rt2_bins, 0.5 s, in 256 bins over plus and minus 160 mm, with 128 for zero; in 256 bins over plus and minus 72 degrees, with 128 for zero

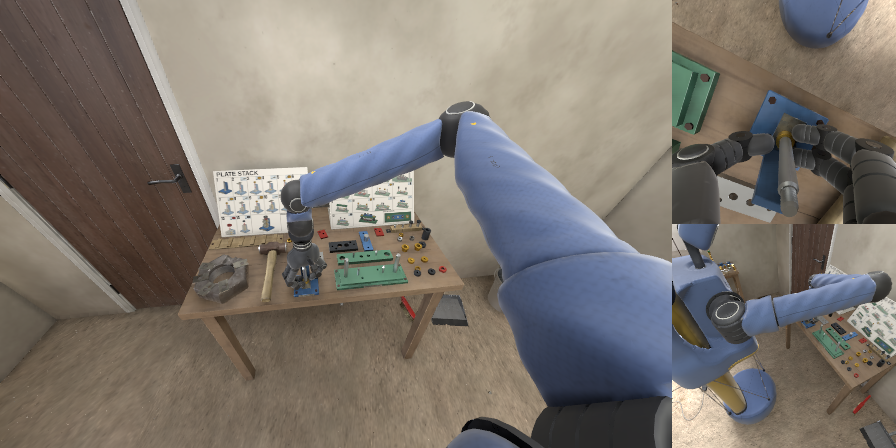R 669 -42 828, 0 2 -100, -27 96 2, 18, tips 0 -23 159, 15 18 160, -15 17 159. Base. Head -14 38. Camera 141 -25 1501, 76 -19 -62, -24 -97 0

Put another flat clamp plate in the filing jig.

0 128 128 128 128 128 128 198 128 126 128 128 132 128 128 132 129 128 128 128 128 128
